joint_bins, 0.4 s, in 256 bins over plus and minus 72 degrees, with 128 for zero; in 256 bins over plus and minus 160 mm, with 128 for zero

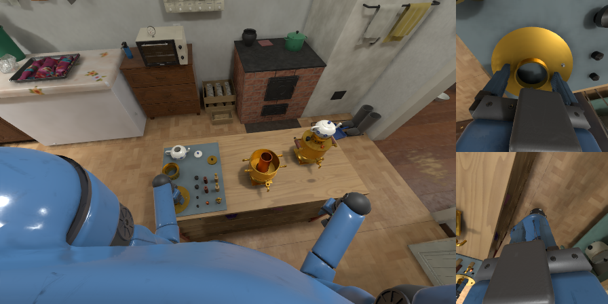R joints 26 -5 112 0 -103 6, 386 -364 170, 7 -3 -100, -52 -85 -1, 32. L joints 35 -8 91 0 -83 -43, 322 385 30, 0 0 -100, -14 -99 0, 88. Torso joints 830. Base. Head 14 56. Camera 99 18 945, 55 14 -83, 25 -97 0

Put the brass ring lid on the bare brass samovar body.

128 128 128 128 128 128 86 128 128 128 128 128 128 155 128 128 128 128 128 128
